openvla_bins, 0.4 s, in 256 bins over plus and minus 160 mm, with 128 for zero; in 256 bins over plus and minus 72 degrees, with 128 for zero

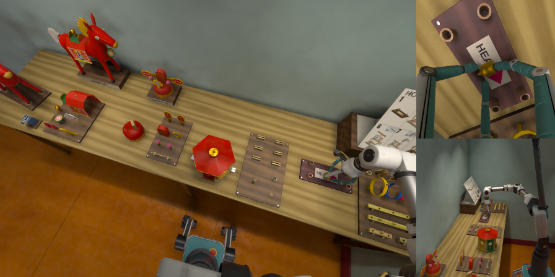R 589 183 904, 1 41 91, 97 -22 9, 35, tips 0 -23 199, 22 12 199, -20 11 199. Base. Camera 935, -1 -41 -91

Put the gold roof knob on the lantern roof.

128 122 114 141 131 126 55 128 126 128 128 129 128 127 129 128 128 128 128
